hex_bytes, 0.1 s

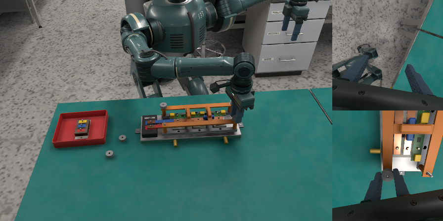R 212 687 723, 1 100 0, -28 0 96, 25. L 484 574 1095, -3 100 -1, 11 -1 -99, 80. Base. Camera 780, -3 67 74, 100 4 0

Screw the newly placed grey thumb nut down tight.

8008018008188065D6A3D800800800800800800459800800800
